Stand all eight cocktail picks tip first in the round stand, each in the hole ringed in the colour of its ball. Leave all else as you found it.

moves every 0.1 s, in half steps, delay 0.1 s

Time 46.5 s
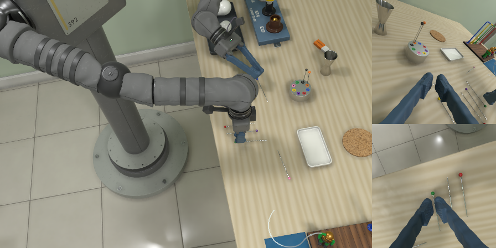C559 R511774396500600500498500600004e428697404 L531763449567538436447465423006e505707566

R499502499 L500500500500500500510
R494518500500498500500
R490534499500496500500
R489542501
R492536500
R492522500
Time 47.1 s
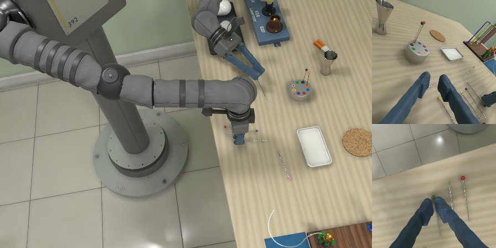C559 R509778395500600499497501600004e427699403 L531763449567538436447465423016e505707566

R489512501
R489508501501500501497
hold
hold
hold
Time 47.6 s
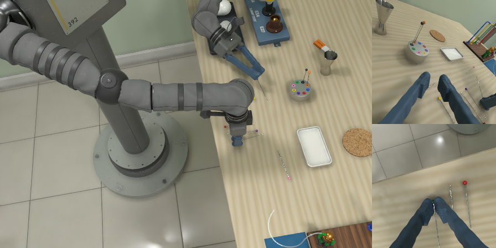C559 R508780396500600500496500600003e426700401 L531763449567538436447465423016e505707566

hold
R497510500500500500500
hold
hold
hold
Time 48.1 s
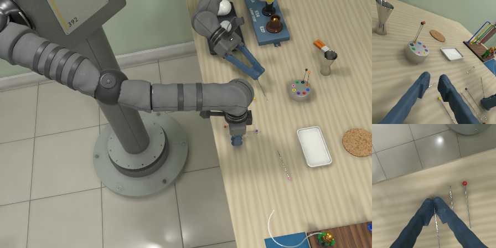C559 R508780396500600500496500600000e426700400 L531763449567538436447465423016e505707566

hold
R497496500 L498496493495504506500
R499482501501496499500 L494492486491506510500
R506470505505478494500 L491488481485508513500
R515460511509456487500 L486486479482510516500
R521458516515434481500e478498461 L485484478481510518500
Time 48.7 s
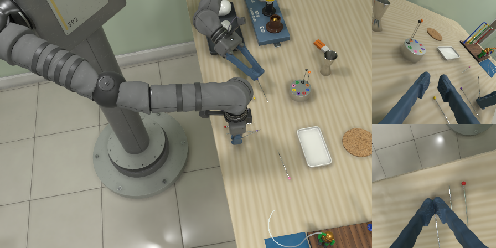C559 R508777396501600501491499600000e425700398 L530762447564538433447458426016e505706566

R527456521514420475500 L485482475481512521500
R529456524514408470500 L483480474480512522500
R532456527511400464500 L483478471478514524500
R534456528509394457500 L480480471477514525500
R535456529506392452500 L480478471477516528500
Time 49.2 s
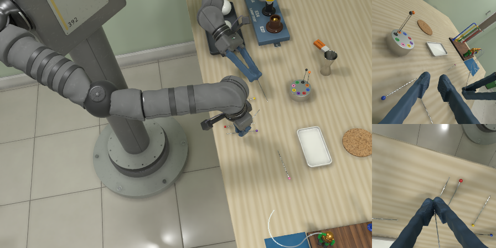C559 R514768401516597516434499575000e420699389 L527758442552536422449440438016e504704569

R537456531502388445500 L479478470477516528500
R537458531497388438500 L480476468479516529500
R537458531491388432500 L480478468479516529500
R538458529488390427500 L480476468480516531500
R540458531482392424500 L479478470482516532500e503494500
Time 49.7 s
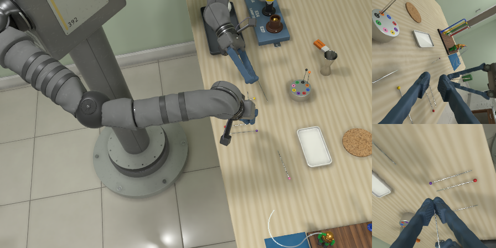C559 R521760407535588533406533512000e414702383 L523754436537532413457423453016e504703570

R540458531479396422500 L480478468482516532500e503496497
R540460531475402418500 L482478470483516531500
R537460528472408415500 L482478470483516531500
R535464527470416414500 L483480471486516530500
R532464527468422414500 L484480470487516529500
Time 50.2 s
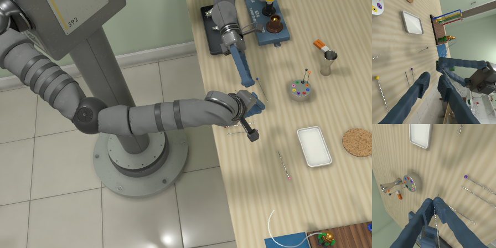C559 R528753413550571549447570452000e412707383 L519750430521528406470411466016e504703569

R534466525468432417500 L486482471489516527500
R529468524468440419500 L487482469490514526500
R528468523468448425500 L490484472491514522500
R524472519471456433500 L494486471492512520500
R518480513479470451500 L511494458495508514500
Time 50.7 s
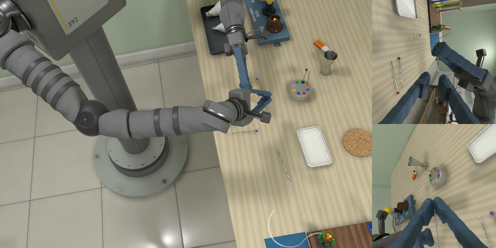C559 R533747417560555558505570429000e411711384 L517747425509525404481405474016e504706568

L528500445
L537504442
L534504450
R500498500 L523504469
L512504484
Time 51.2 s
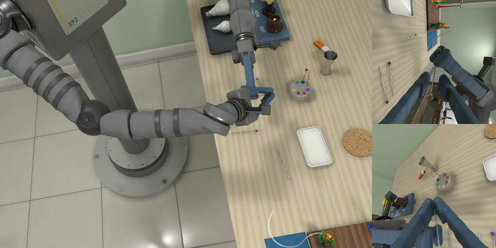C559 R535745418562549561523563426000e411713386 L522747415505523403485404476016e507709558

hold
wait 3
L500500500500500500484
hold
hold
hold
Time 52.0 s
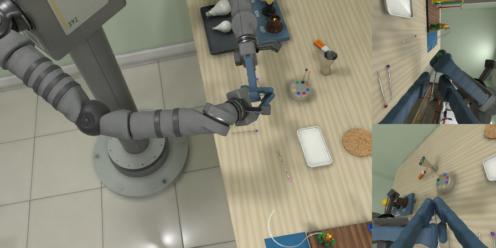C559 R535745418562549561523563426000e411713386 L523747414505523403485404476016e507709557

hold
hold
hold
hold
R500500500500500500506
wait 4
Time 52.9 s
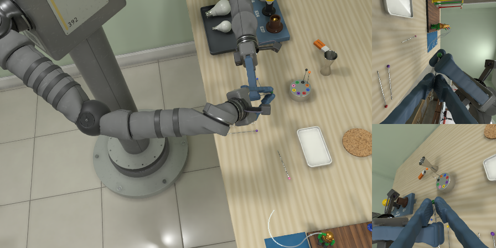C559 R535745418562549561523563426012e411713386 L523747414505523403485404476000e507709557

hold
R498490490
R495472476
R496468469 L508502510501494490500
R500480479499502499500 L523504529503484470500
R508504494497504500500 L539506549509472449500
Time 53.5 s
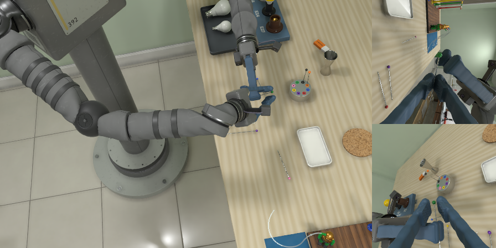C559 R534741414563549561523563426012e410711384 L524747415509524403482405475000e507709558

R516524509497506500500 L553508567515462430500
R522538520497508500500 L563508576523454418500
R527548527497508500500 L571510583533448411500
R529554534496510499500 L575512587542444409500
R530558535494510500500e518528543 L579514588551442411500
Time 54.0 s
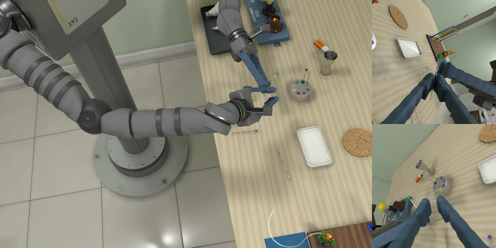C559 R538748418565550557520561424012e413714388 L536749429547523415448429452000e507704563

R530560538494510500500 L579518585558442418500
R532562540496510502500 L579520583563442425500
R530562538497510500500 L576524574563444433500
R529560537497510500500 L574524564562448443500
R526556534496510499500 L576526542549458458500
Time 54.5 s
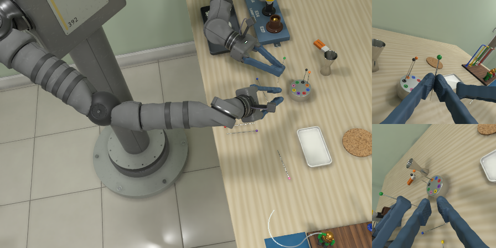C559 R543758424568551552515560421012e416717395 L549752443580518443447477418000e507709558

R526548531496508499500 L578528512533472476500e506524443
R520538523 L570530491516486488500e508512450
R513524515497504500500 L554528485
L532522489
hold
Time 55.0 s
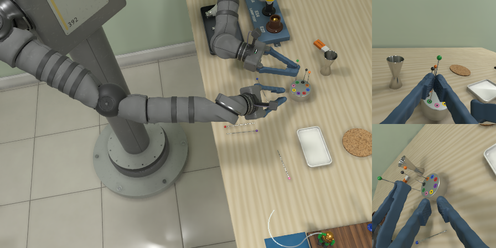C559 R547766429570552548512558420012e419719403 L562758445590514459459500409000e508714548

hold
hold
L501502499
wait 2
L501500499503500508500
L501500499505500513500
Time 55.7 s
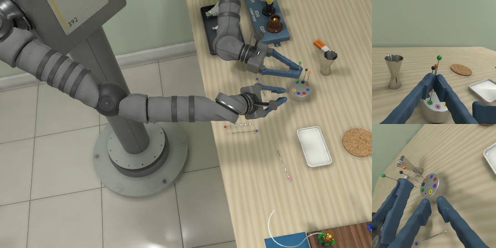C559 R548766429571552548512558419012e419719404 L563759444590515459459500409000e508714547

L501500499505500513500
L500504500
L500506500502500504500
L500508500
L500508500
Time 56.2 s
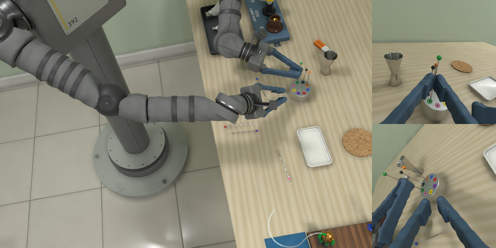C559 R548766429571552548512558419012e419719404 L563759444589521460459500409000e509712547

L500510500
hold
hold
hold
hold
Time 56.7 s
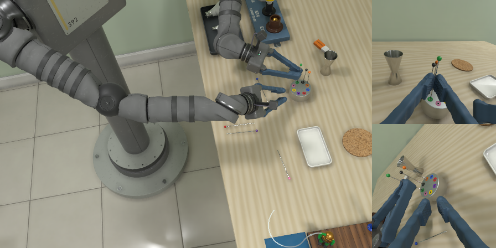C559 R548766429571552548512558419012e419719404 L564761444589521460459500409000e509713547

L500516500
L500532500
L500540500
L500536500
L500524500
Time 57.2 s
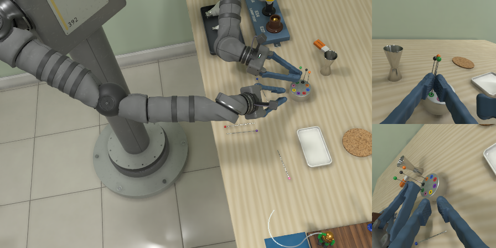C559 R548766429571552548512558419012e419719404 L564765444589521460459500409000e508715546

hold
hold
R500500500
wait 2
R489492498506500503504 L500506500501500501510
R479484497513498506500
R464474495517498510500
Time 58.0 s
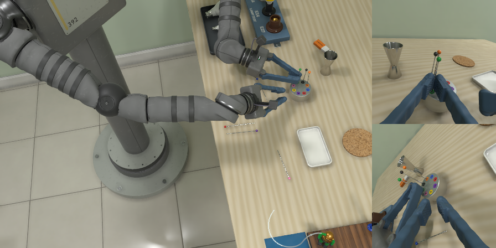C559 R547766430570552548512558419012e419719403 L564766444589521460459500409000e508716545

R459468495522498512500
R453464495523496513500 L500506500501500501505
R447462495526496513500 L500500500500500500492
R446458494526496516500 L490498505
R443458494528496517500 L478494510
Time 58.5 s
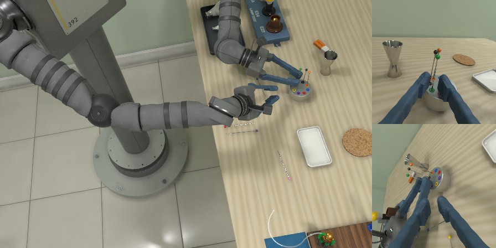C559 R539760428566550556507570429016e412721393 L563767444589522460459500409009e508716545

R440454494529494518500 L461488519
R440456494529494518500 L452484524
R455466497 L458486519
R473480497
hold
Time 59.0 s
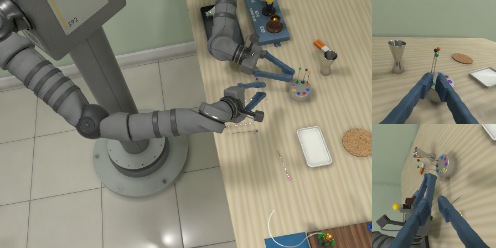C559 R528752427559547566501581442016e406722386 L556765447589522460459500409006e507716549

R497498500503498503500
hold
hold
hold
R480484498509498505500 L489474503473500521504
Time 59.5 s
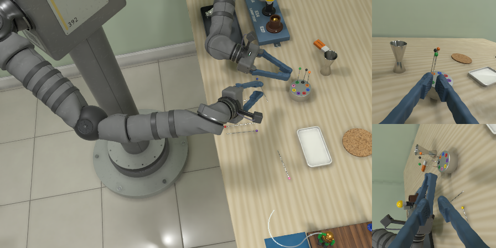C559 R528751427558546567500582443016e407721386 L556765448589522460459500409006e507716549

R462470495518496513500 L478448504447502544504e503458554
R443456491524496519500 L469430507423500567504e501438579
R434452492528494523500 L462430506412500582504e497430589
R432450492529494524500 L461442505408496595497e492428590
R432450492528492526500 L459452503412494603500
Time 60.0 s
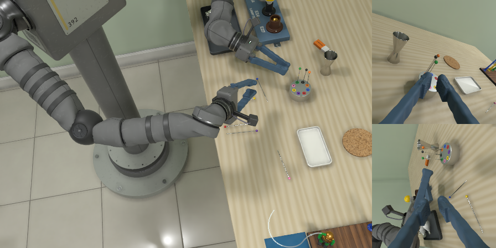C559 R520745426552543574493588453016e402721381 L551755449580533449467453418010e507707562

R433448493528490526500 L459466503422488613500
R433448493527490527500 L459476503433482618500
R433448493527490527500 L458490505449472621500
R434450492525490526500 L458502505465464622500
R437452492524490527500 L459516506483452620500
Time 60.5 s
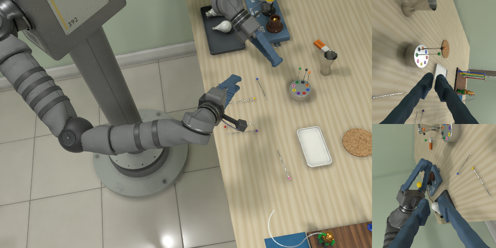C559 R507735425541537583479593469016e396719375 L544751450554556437527417451004e505695573

R439454493522490526500 L461528508500442616500
R442456493521490524500 L459542509517432610500
R442458493520492523500 L459554509532424602500e545496400
R446458494520492523500 L460568512545418590500
R449462494517492523500 L464578513556414578500
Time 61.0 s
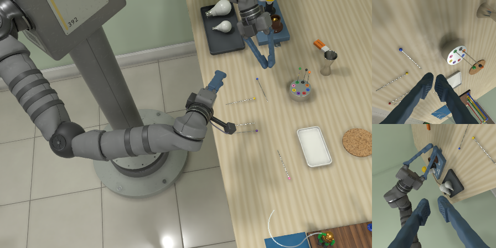C559 R497728423532531589467592480016e393717371 L538756451527583451586456474004e509694565

R454464494515490522500 L467588513564412563500
R459468495514492518500 L471592514563418549500
R471478496510494512500 L479570511551440530500
R483488498
hold
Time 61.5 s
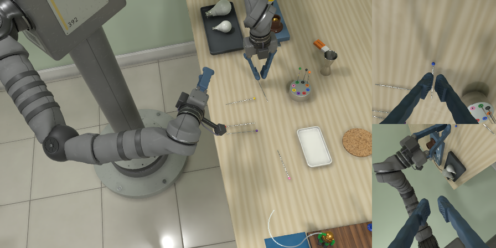C559 R488721422523526594455588487016e390716368 L531773453501600496598500522004e516695537

hold
hold
hold
L499520507500498500500
L498536511500496500500
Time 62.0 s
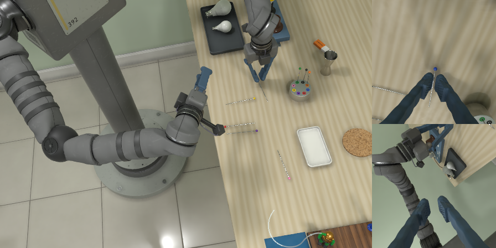C559 R487720422523525594454588488016e390716368 L531774454500600500597500526004e516695535

L496544513
L498538511
L496524510
L498512511
L498508511500500500497
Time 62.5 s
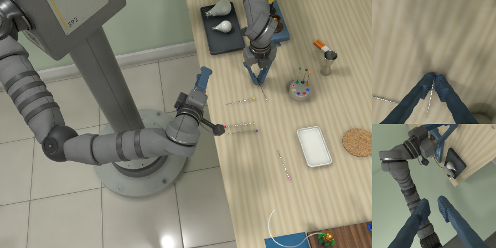C559 R487720422523525594454588488016e390716368 L530780455500600500596500527004e515698536

R500500500
hold
L499508504501500501500
hold
hold
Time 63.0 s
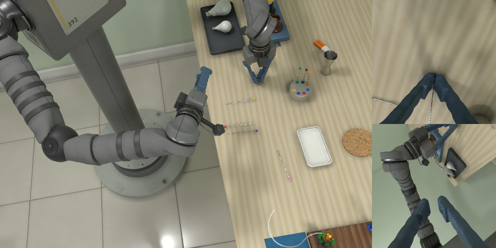C559 R487720422523525594454588488016e390716368 L530780457500600500596500527000e515698537

hold
hold
R504506498 L499496501
R508512497 L499482499499502499500
R513518495 L496462483487516491500
R515522495499502499500 L494442462472530480500
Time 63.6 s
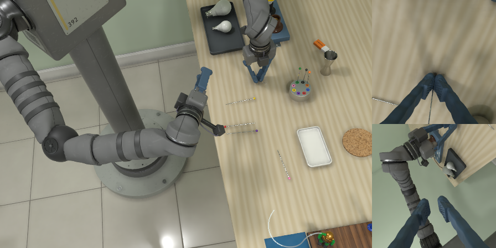C559 R488721422523525594454588488016e391716369 L530779457500600500596500527000e516697538

R517524494 L492432444460548467500
R518526492 L488430430453558457500
R518528492499502499500 L486428420449566446500
R519528491 L484428413447570436500
R521530492499504499500 L482428410450570425500
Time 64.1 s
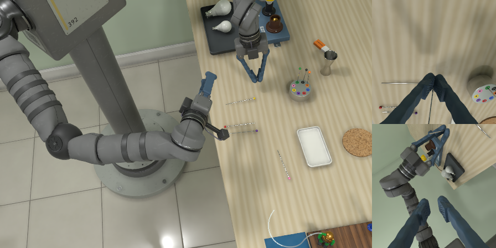C559 R490725421524525594455588488016e392716370 L529768447517595475599483501000e514697546

R521530495 L480430409452566419500
R522530496 L480432412456560414500
R522528496 L479434416461554416500
R524526497500502497500 L479440425465544420500e485544505
R526526504 L481446434470536426500
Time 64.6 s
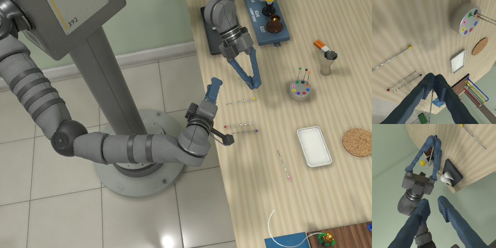C559 R494731419525526593455589488016e396716372 L526755430541567438571434475000e511703553

R538530518 L487462455479522446500
R548534533500502500500
R550532540
R543528536 L498498496
R528518523 L500500497499502499500
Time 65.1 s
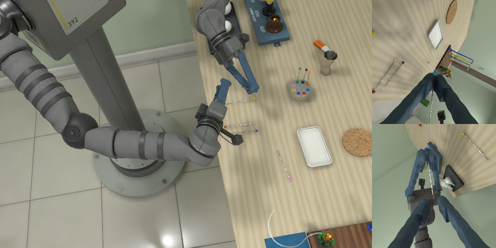C559 R501737423526525593456589488016e403716378 L524748422549543424541412476000e509709552

R516510512
L500500500
hold
hold
hold
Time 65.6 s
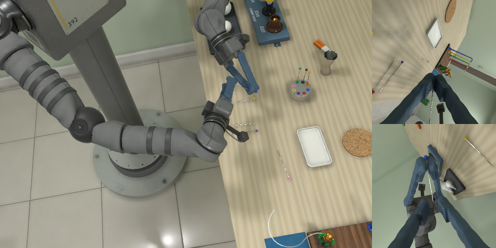C559 R505739426527525593456589488016e406716382 L523748422548542423540411476000e509709553

R500500500500500500484
hold
hold
hold
hold
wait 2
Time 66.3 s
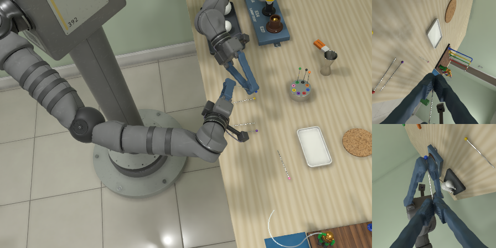C559 R505739426527525593456589488000e406716382 L523748422548542423540411477000e509709553

hold
L500500500500500500510
hold
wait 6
L496498499494510503500
L489496498488528508500
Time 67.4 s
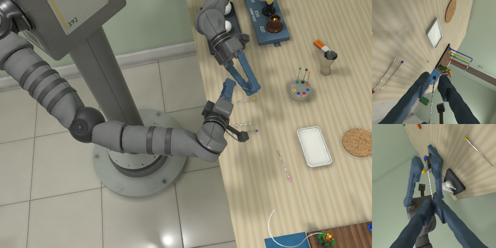C559 R505739426527525593456589488000e406716382 L523748422548542423540411477016e509708553

L480492498478548512500
L473488500471564517500
L466484502466574520500
L462482506464582522500
L461480508463582520500
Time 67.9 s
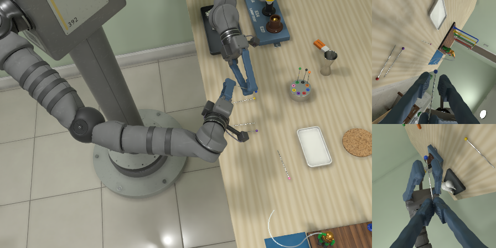C559 R505739426527525593456589488000e406716382 L519746420516532407541412477016e507704563

L464482510464580519500
L468484511468568517500
L478490510478548512500
hold
L494496503
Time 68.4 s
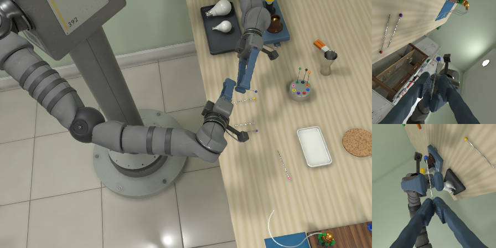C559 R505739426527525593456589488000e406716382 L514744422473513405540411477016e508706559

L499498501499504501500
hold
L500500500
L500500500500500500484
hold
hold
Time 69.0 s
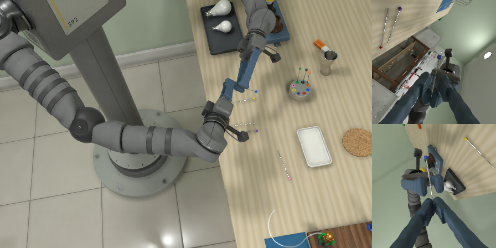C559 R505739426527525593456589488000e406716382 L513743422468510406540411477016e508706557

hold
hold
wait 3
R500498500500500500510
R500498500500500500506
hold
